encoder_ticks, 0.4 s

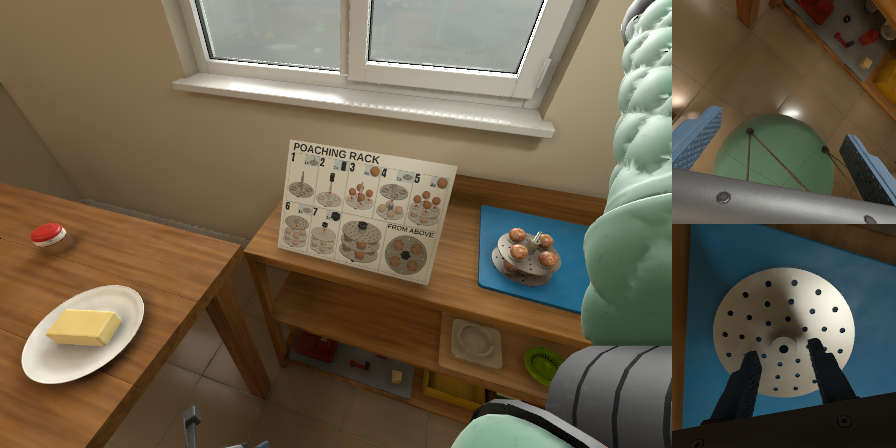R joints 117 45 116 84 59 49 -7, 277 -1032 851, 0 0 -100, -96 27 0, 44. L joints -33 5 -17 143 5 -90 3, 332 94 692, 27 -25 -93, -26 -95 18, 110. Torso joints 673. Base. Camera 131 -40 1439, 68 -29 -68, -39 -92 0
3385,2564,3371,2999,2717,2611,1969,44,1676,2106,1856,3673,2103,1023,2088,110,673,0,0,2048

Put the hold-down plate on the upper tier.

3368,2577,3396,2990,2722,2595,1968,44,1675,2106,1857,3673,2104,1024,2087,110,673,0,0,2048
